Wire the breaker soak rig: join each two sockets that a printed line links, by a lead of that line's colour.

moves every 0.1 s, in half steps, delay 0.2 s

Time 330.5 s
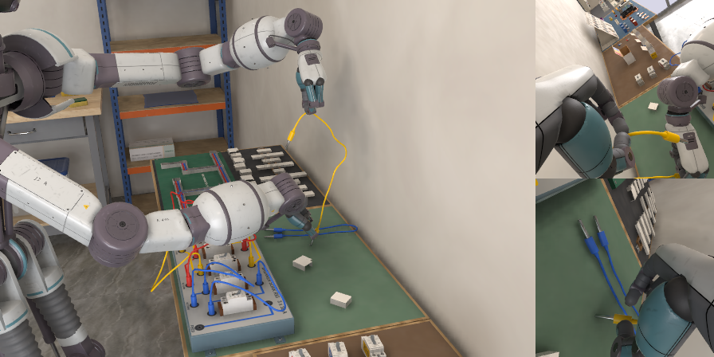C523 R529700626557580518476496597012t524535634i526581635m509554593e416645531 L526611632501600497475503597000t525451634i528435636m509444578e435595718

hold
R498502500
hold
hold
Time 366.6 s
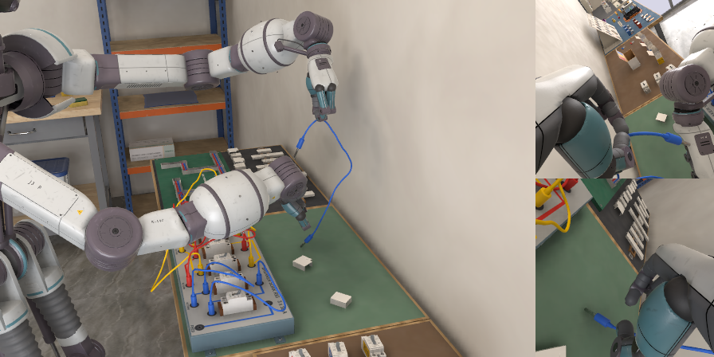C523 R521688617542589518483488598012t524535634i526581635m508555593e412649523 L532611615501600497474504597000t524451634i528435636m509444579e443595706

R513550513524516504500
R518554514518512502500
R524540516510506501500e505498528
R523526512e520478516
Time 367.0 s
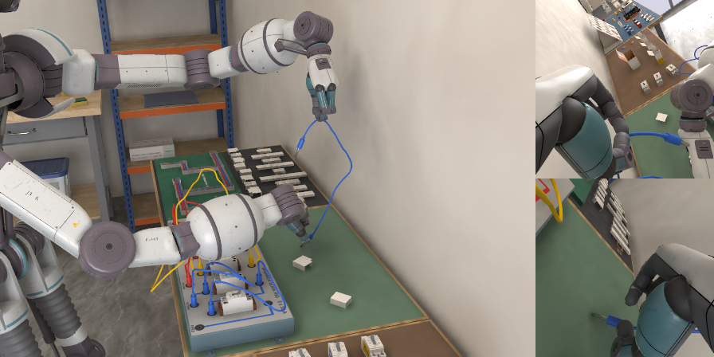C523 R523699620541586530495470595012t524535634i526581635m508555593e407657530 L532611615501600497474504597000t524451634i528435636m509444579e443595706

R519508504e515480507
Re504494502
hold
hold
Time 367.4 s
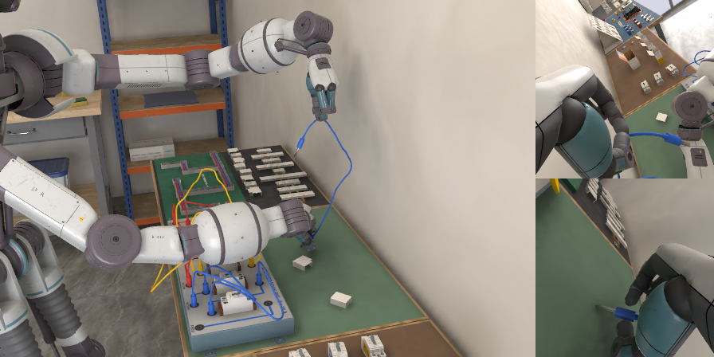C523 R528703622542585531497467594012t524535634i526581635m508555593e410654532 L532611615501600497474504597000t524451634i528435636m509444579e443595706

R500500500
hold
hold
hold
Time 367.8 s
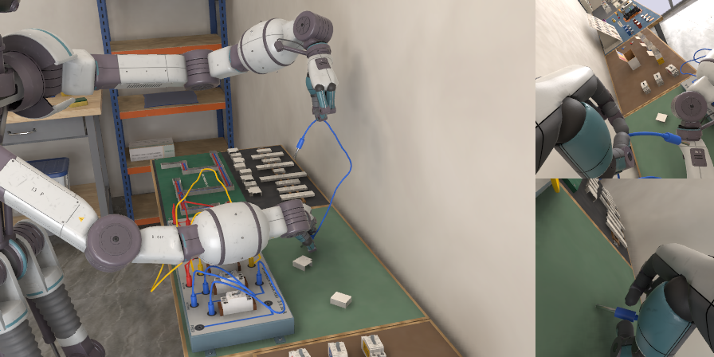C523 R527704622542585531497467594012t524535634i526581635m508555593e410654532 L532611615501600497474504597000t524451634i528435636m509444579e443595706

hold
R504498496t500501500i500498500
R507496493t500504500i500495501e507490491
R506496495502500500500i500495500e505490491 Le500492502
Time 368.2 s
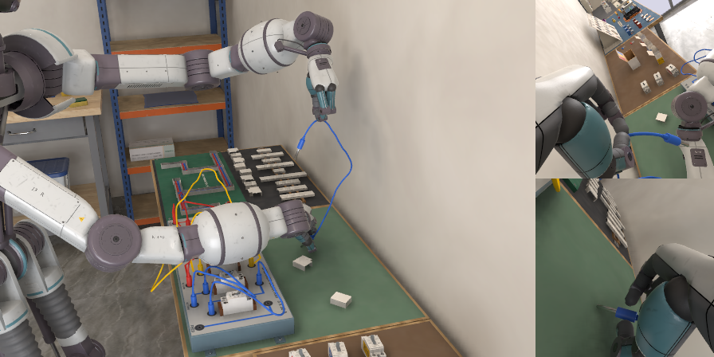C523 R528704622542585531497467594012t524535634i526581635m508555593e410654532 L532611615501600497474504597000t524451634i528435636m509444579e443595706

Ri501495500
Rt500502500i501494500
Rt500502500
Rt500503500i500495500
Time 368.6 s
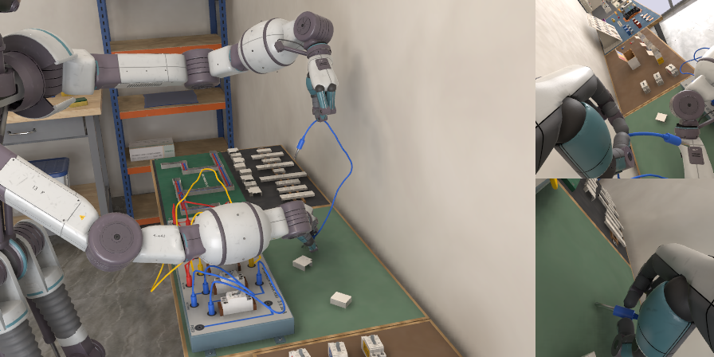C523 R529703621542585532497466594006t524539634i527575635m508555593e411652531 L532611615501600497474503597000t524451634i528435636m509444579e443594706

Rt500499499i500499499
Rt501507496i501492495m500500498
Rt502516491i503485490m500499496
Rt503523488i504479487
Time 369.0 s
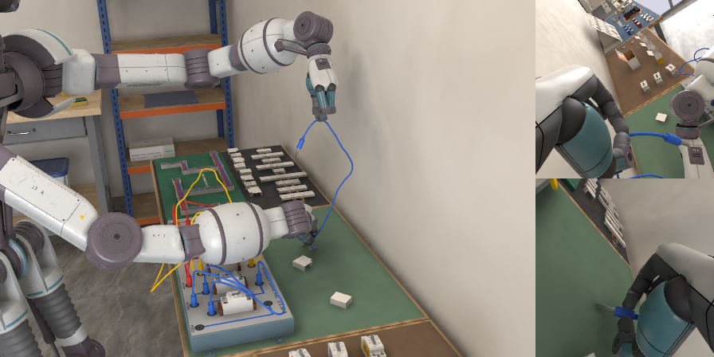C523 R528703621542585532497466594003t524540634i527572636m508555593e410652531 L532611615501600497474504597000t524451634i528435636m509444579e443594706

R500500500m500500496
Ri504481489m500500496
Rm500500496
Rm500500496
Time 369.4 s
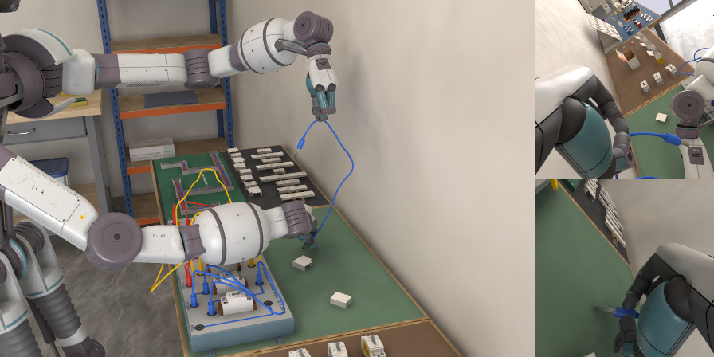C523 R528703621542585532497466594000t523542632i528569634m509554588e410652531 L532611615501600497474504597000t524451634i528435636m509444579e443594706

Rt505521490m500500496
hold
R500488500m500500496 L500498500
R502462500 L500496500
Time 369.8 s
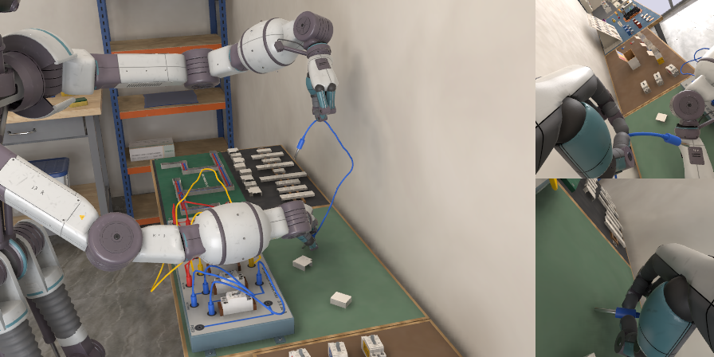C523 R528703621542585532497466594000t522543632i528569634m509554583e411652531 L532611615501600497474504597000t524451634i528435636m509444579e443594706

R502432500 L500488498
R502408498i504480488m500501498 L500480498
R500396498e518466462 L500472496
R500390500500500500500e521460464 L499460494
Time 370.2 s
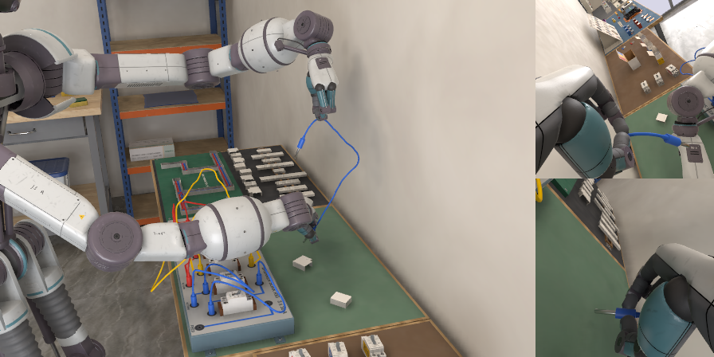C523 R529693621542585532496466594000t522543632i528569634m509555580e412649526 L532610615501600496474504597000t524451634i528435636m509444579e444593706

R502390498e521458470 L499444490
R500390496500500500500 L499428486
R495392488 L496422480
R491394475 L493416475
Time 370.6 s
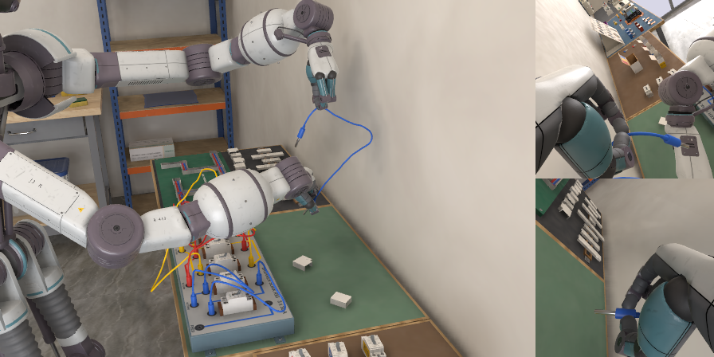C523 R528669621542585532497467594000t522543632i528569634m509555578e417640519 L532599614501600496474504597000t524451634i528435636m509444579e446588703

R486398463500500498500 L492414465e517452468
R479404450499500494500 L489418455
R472414438499498490500 L487426447
R467426427499498486500e480486422 L484440439
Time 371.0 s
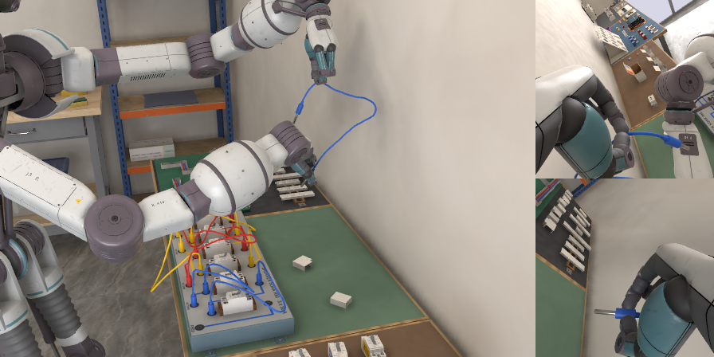C523 R526646615544584531496467594000t522543632i528569634m509555578e418633509 L531581608501600496474504597000t524451634i528435636m509444579e450578696

R464438419498498480500e469490413 L483452431
R461448411496496478500e459498412 L481468426
R456464406496496476500e447510415 L478488420
R454482402495496474500e437518414 L478514418
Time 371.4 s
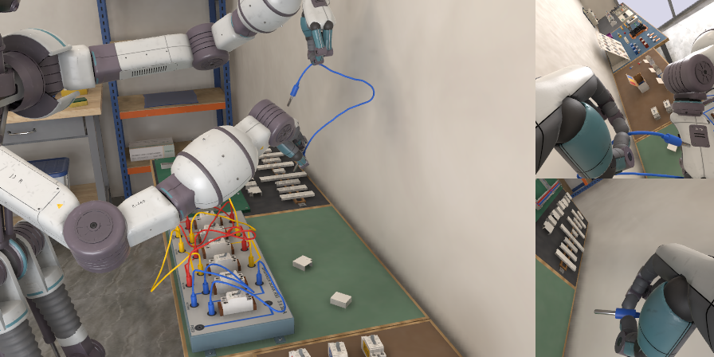C523 R518630599554579530491470595000t522543632i528569634m509555578e411631491 L527569594501600497474504597000t524451634i528435636m509444579e453572686

R454494398495496474500 L478526416
R456500398495496474500 L477532414
R456504398495496472500 L477528412e512508459
R454506398495496474500 L475524412e512502457
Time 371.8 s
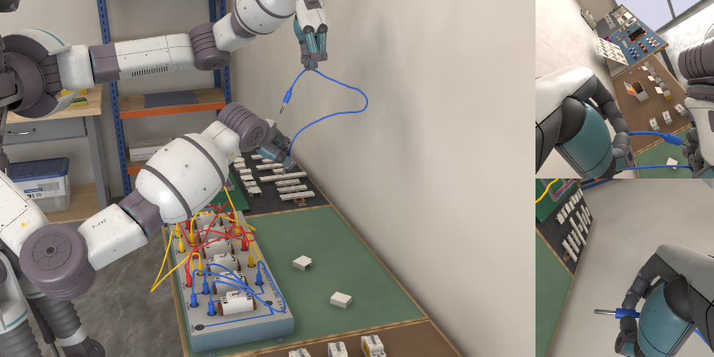C523 R508626578567568528484476596000t522543632i528569634m509555578e395636472 L522572576501600497474503597000t524451634i528435636m509444579e456574678

R452506398496496476500 L476522416e512504455
R454510398496498478500 L478528422e510510455
R458524404496498482500 L483536427e508514461
R463550415499498488500 L484550437
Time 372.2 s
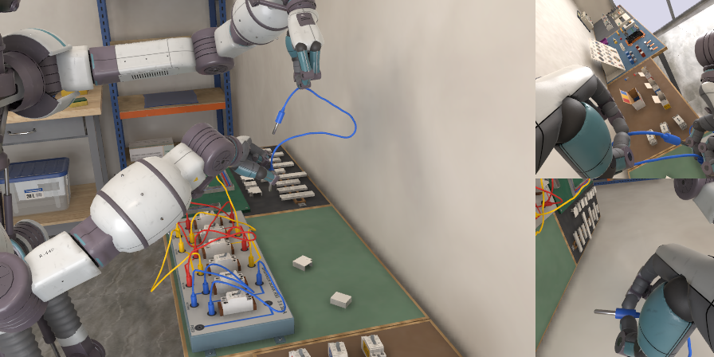C523 R498626556579555528477483596000t522543632i528569634m509555578e375640457 L517578557501600497474503597000t524451634i528435636m509444579e459575668

R472580436499498494500 L487566449
R484596465 L492576463
R494604484 L495580474
R500612498e467540515 L496586484e498542502
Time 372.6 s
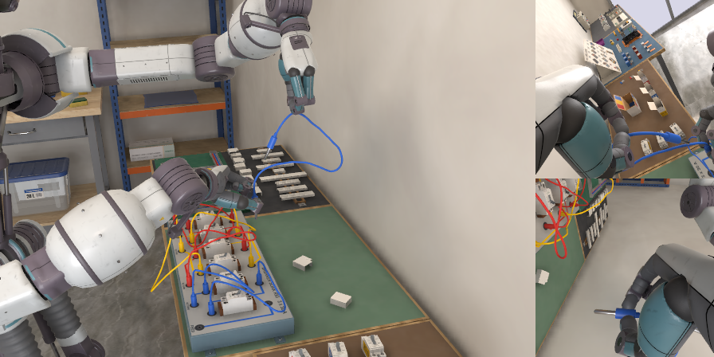C523 R491638539583549528475487596000t522543632i528569634m509555578e359646452 L513589543501600497474503597000t524451634i528435636m509444579e460582662

R500612502e474538519 L499580490e497538506
R500610500e476540524 L501568494e496534504
R498604500e477540526 L502558496
R498594502e482536524 L504542498
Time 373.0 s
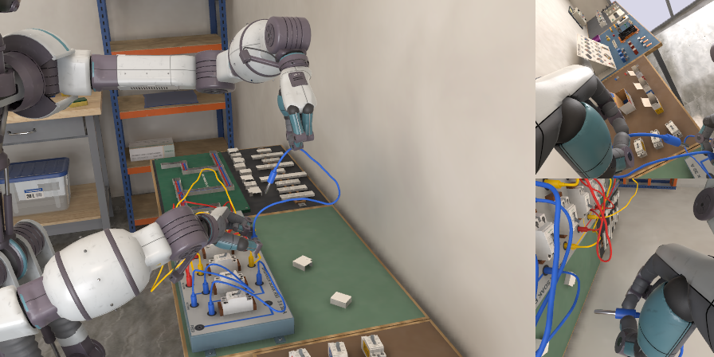C523 R491662538583549528475487596000t522543632i528569634m509555578e353655457 L513607540501600497474504597000t524451634i528435636m509444579e459590663

R502572502e490528521 L506528497
R510550503500500500500t505522489i504480488e502518520 L508518499
R519528506 L512508499
R523518506 L514504499
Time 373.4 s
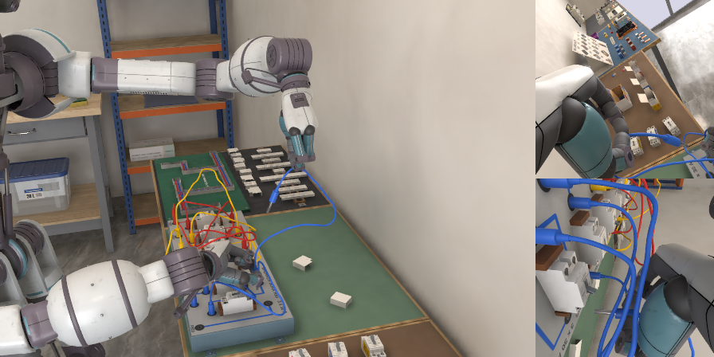C523 R491680538583549528475486596000t522543632i528569634m509555578e351662462 L514616539501600496474504597000t524451634i528435636m509444579e459594663

R521516506 L512508499
R517510504 L512504499
R510502503 L510498499
hold
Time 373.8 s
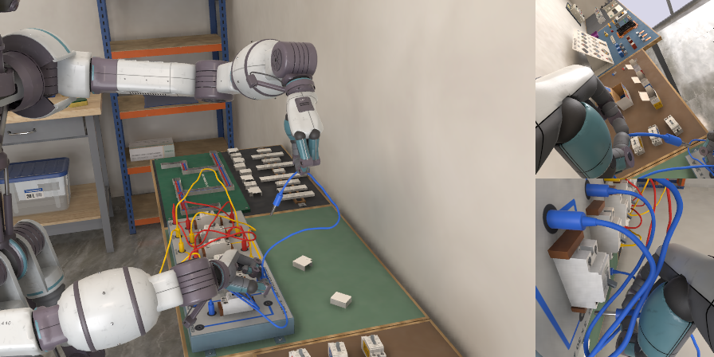C523 R496684539583549528475487596000t521543632i528569635m509555578e354663465 L516617539501600496474504597000t524451634i528435636m509444579e459594661

L500500500
hold
hold
R500502500
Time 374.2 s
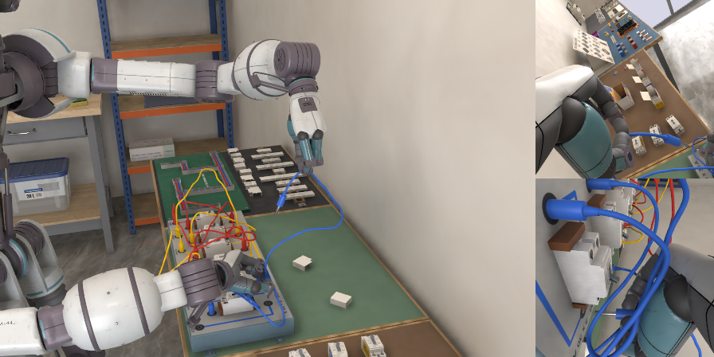C523 R497684540583549528475487596000t521543632i528569635m509555578e355663465 L517617539501600496474504597000t524451634i528435636m509444579e459594661

hold
R500502500
hold
hold
